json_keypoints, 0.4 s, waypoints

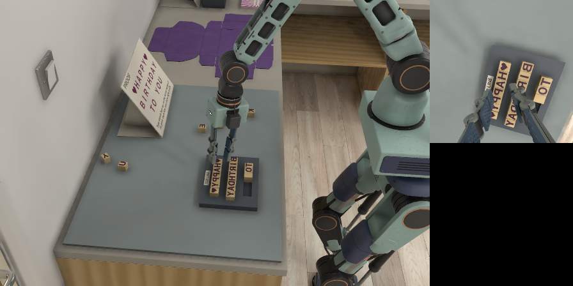R 497 68 900, 10 5 -99, -87 -47 -11, 32. Base. Camera 437 1048 1793, 6 -75 -65, -100 -8 1
{"arm": {"points": [485.3, 61.8, 1019.5, 519.8, 80.4, 903.1, 474.1, 55.7, 897.4]}, "base": [0.0, 0.0, 0.000]}

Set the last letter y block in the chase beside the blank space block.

{"arm": {"points": [579.5, 35.5, 1016.1, 614.9, 72.7, 904.6, 591.4, 27.9, 894.2]}, "base": [-0.1, 0.2, 0.000]}
